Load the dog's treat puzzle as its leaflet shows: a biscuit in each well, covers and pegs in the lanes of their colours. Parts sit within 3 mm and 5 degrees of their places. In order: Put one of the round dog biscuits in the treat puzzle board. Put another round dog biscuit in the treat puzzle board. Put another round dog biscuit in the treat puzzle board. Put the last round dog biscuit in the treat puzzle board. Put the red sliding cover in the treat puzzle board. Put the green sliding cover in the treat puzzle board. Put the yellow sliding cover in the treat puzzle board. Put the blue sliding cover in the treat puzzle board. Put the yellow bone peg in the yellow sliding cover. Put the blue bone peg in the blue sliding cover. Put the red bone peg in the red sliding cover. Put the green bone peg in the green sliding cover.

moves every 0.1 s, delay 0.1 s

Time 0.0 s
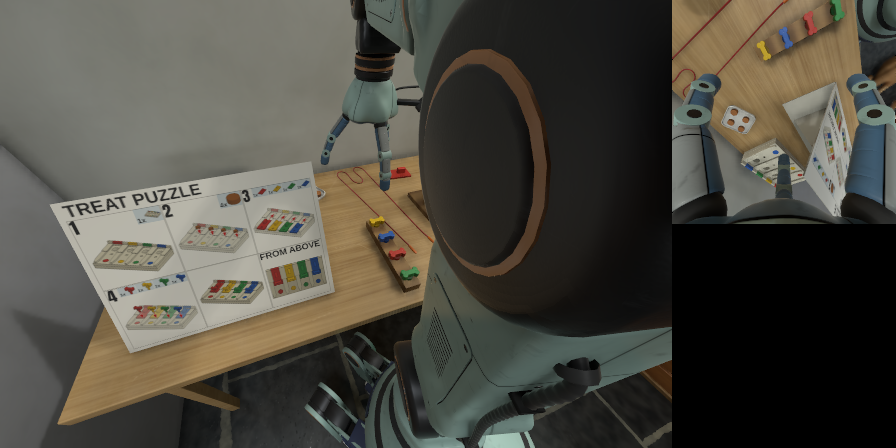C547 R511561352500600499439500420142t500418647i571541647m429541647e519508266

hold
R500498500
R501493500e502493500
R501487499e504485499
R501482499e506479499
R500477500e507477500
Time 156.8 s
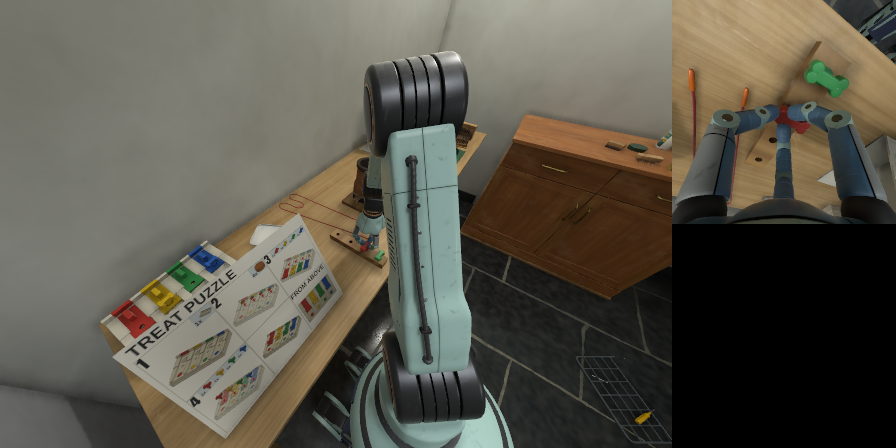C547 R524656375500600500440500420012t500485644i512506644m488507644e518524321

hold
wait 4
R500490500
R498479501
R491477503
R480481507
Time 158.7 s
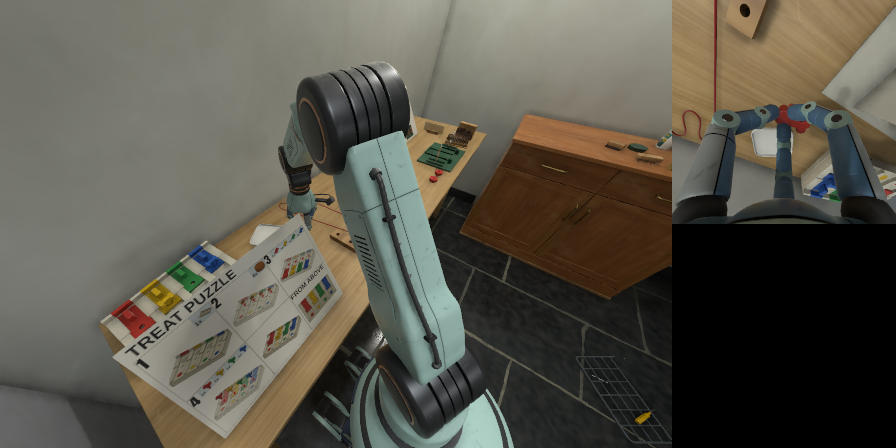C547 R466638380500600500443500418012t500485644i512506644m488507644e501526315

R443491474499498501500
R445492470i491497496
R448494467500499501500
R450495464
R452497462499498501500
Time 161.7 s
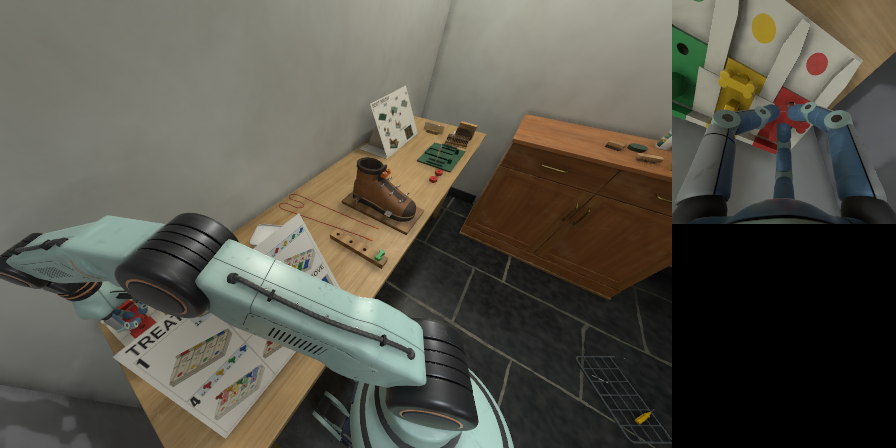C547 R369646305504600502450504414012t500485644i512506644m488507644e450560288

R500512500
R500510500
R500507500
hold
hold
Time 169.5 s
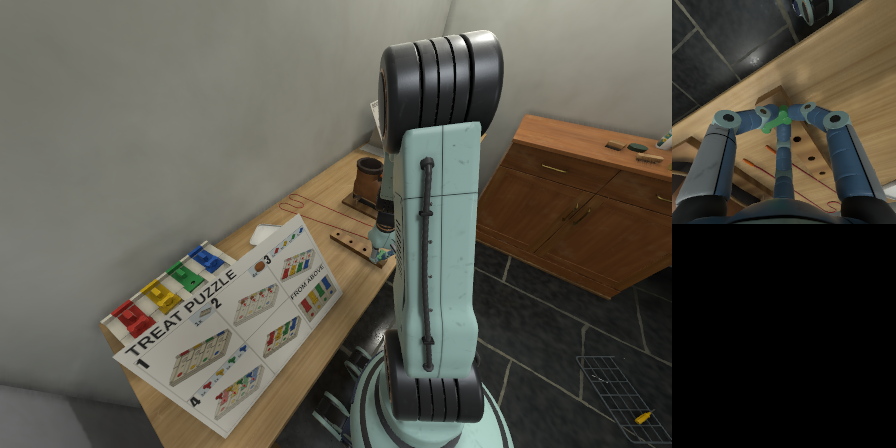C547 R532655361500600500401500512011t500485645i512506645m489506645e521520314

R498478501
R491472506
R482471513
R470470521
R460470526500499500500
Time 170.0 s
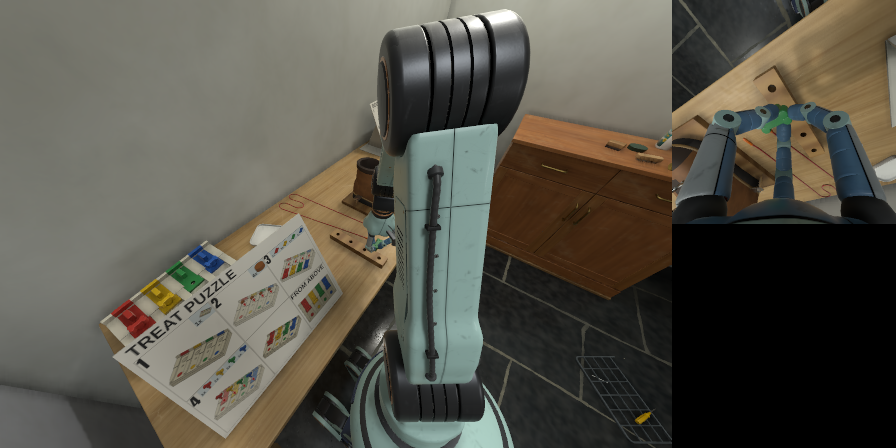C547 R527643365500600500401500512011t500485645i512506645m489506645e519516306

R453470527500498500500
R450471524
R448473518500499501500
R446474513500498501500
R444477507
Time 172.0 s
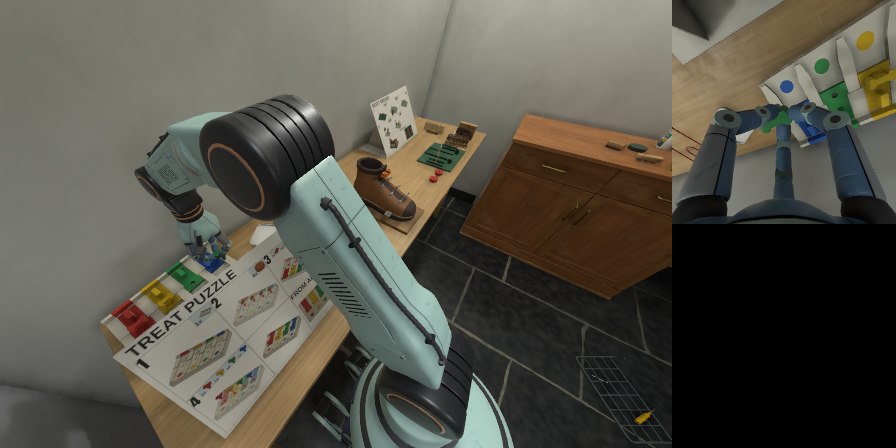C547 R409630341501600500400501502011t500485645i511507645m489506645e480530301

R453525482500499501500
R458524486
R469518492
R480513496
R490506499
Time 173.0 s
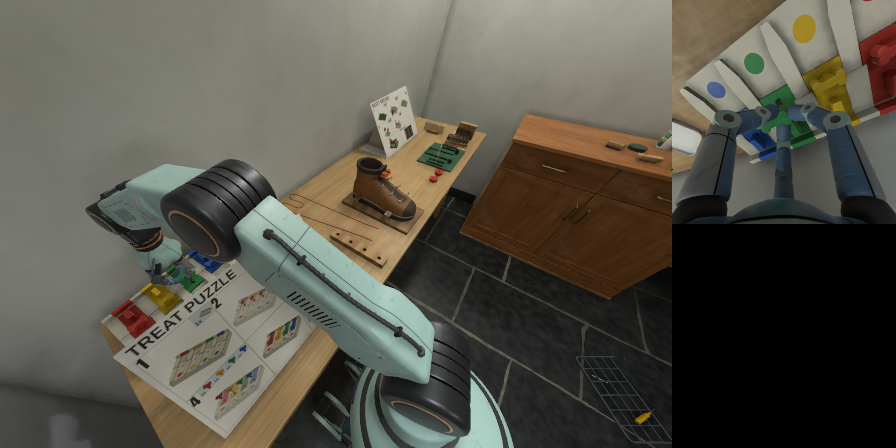C547 R386642332501600500400501501011t500485645i511507645m489506645e461548301

R496507500499496499500
R497508500
R499508500
R500510500
R500511500
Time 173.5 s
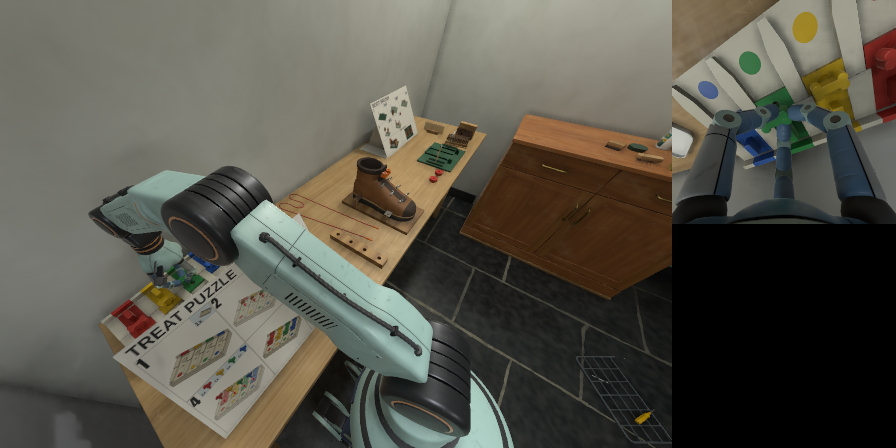C547 R385647332501600499400501497011t500485645i511507645m489506645e459552302

R500511500
R500509500
R500505500
hold
hold
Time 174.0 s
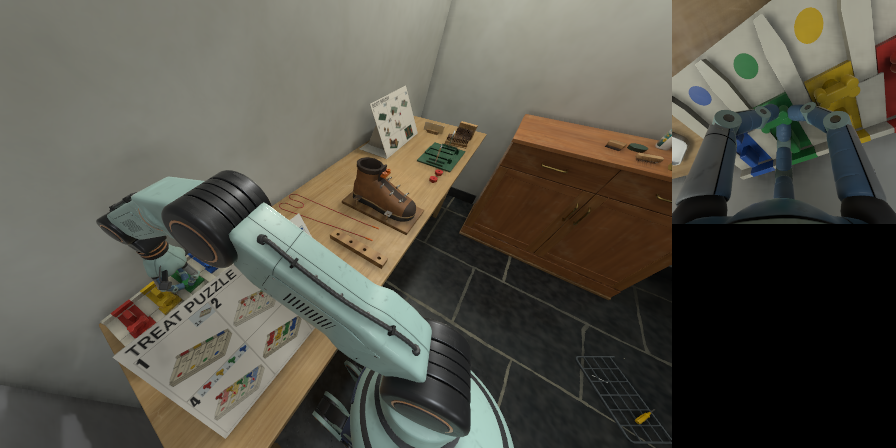C547 R385651332502600499400502497011t500485645i511507645m489506645e459553302

Rt500505498i492496496m510496495
Rt500502500i497499499m503499499
Rt500499500i501501500m499501500
Rt500497500i503502500m497502500
hold
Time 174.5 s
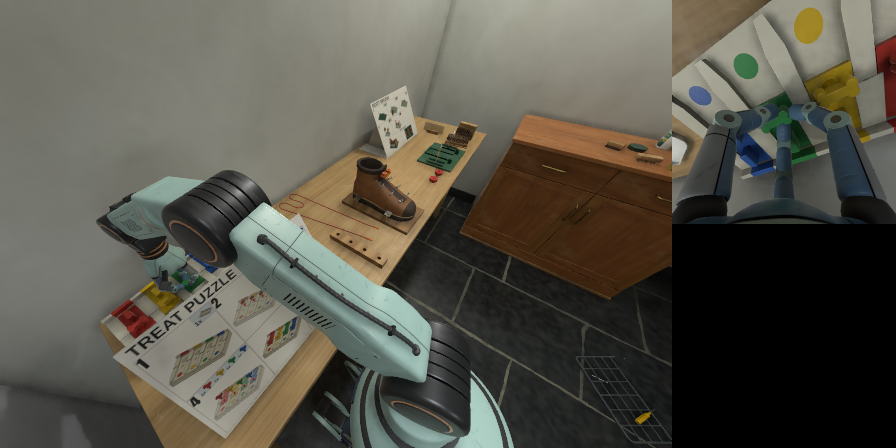C547 R385651332501600499400501497014t500484646i513508645m487507645e459553302

hold
Rt500498500i502501500m497502500
Rt500498501i503501501m497502501
Rt500497501i503502501m497502501
Rm497502501
Ri502501501
Rm497502501
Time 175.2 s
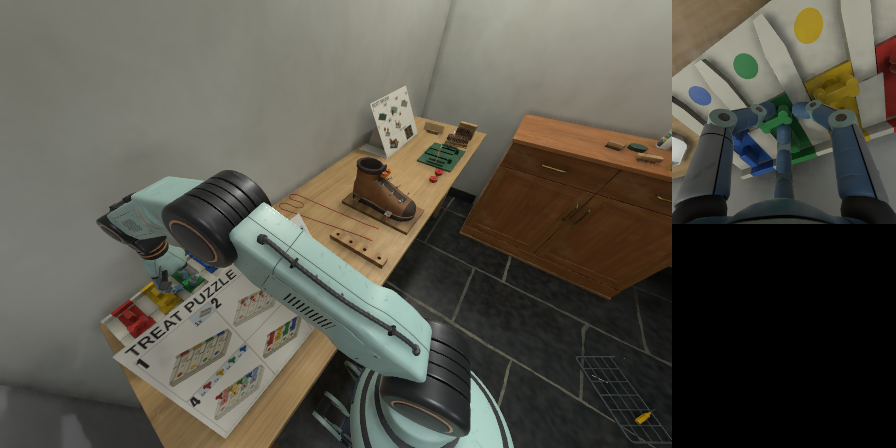C547 R385651332501600499400501497024t500479646i517510646m483510646e459553302

hold
R500499500
R500491500m497502502
R500482500
R504470498m500500501
R508463495500500501500m501499499
R511462493
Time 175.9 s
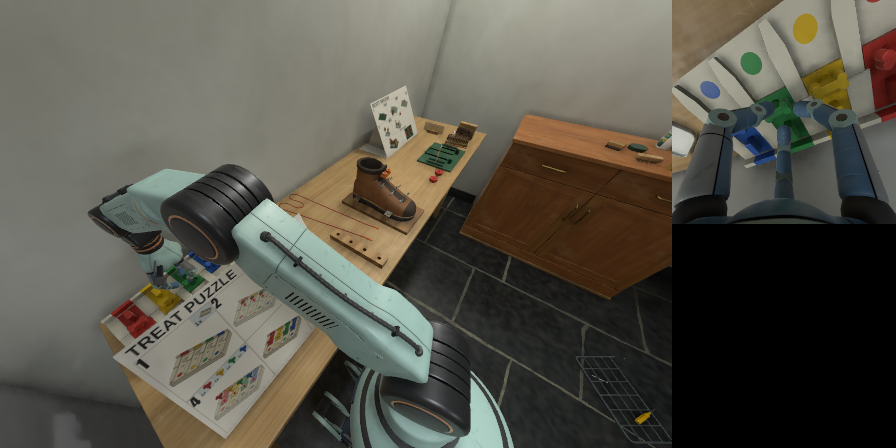C547 R386643332501600499400501497027t500479646i518511646m480512647e461549301

R514465492
R511473494500500500500
R507482496
R504491498
hold
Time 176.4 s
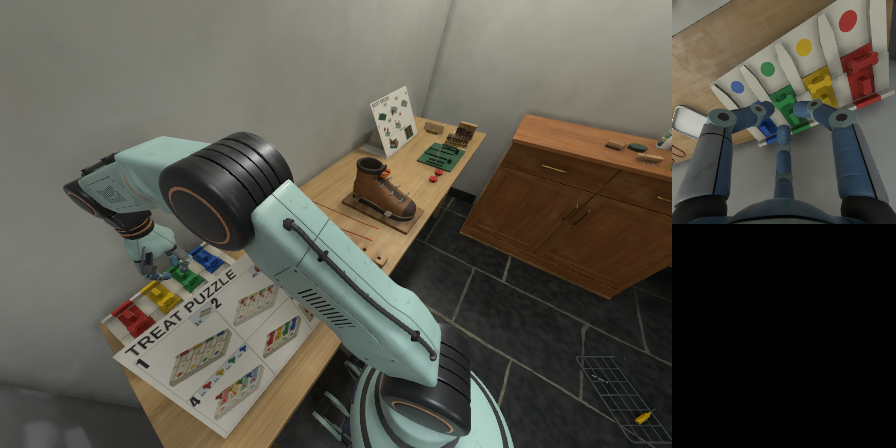C547 R391626329500600500400499497026t500479646i518510646m481510646e469538298

hold
hold
hold
hold
hold
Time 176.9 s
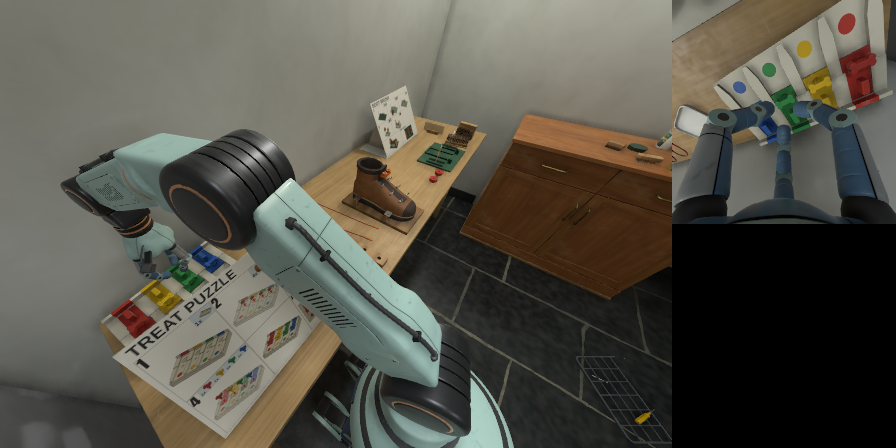C547 R391626328500600500400500497026t500479646i518510646m481510646e469537297

hold
hold
hold
hold
hold
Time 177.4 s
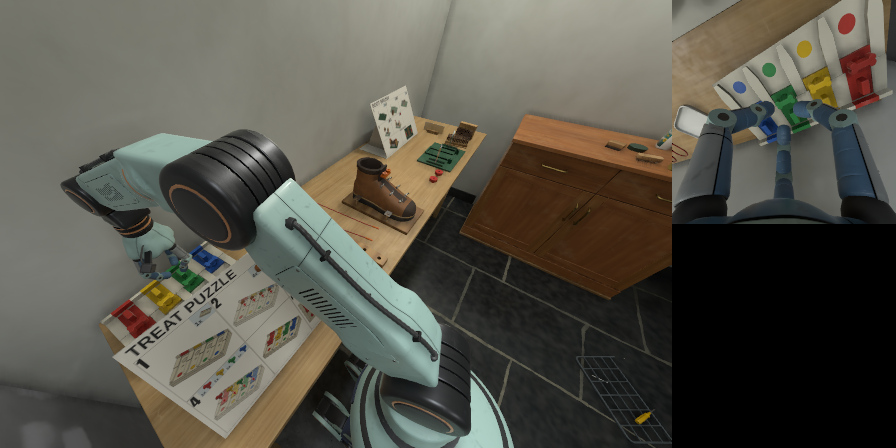C547 R391626328500600500400500497026t500479646i518510646m481510646e469537297

done
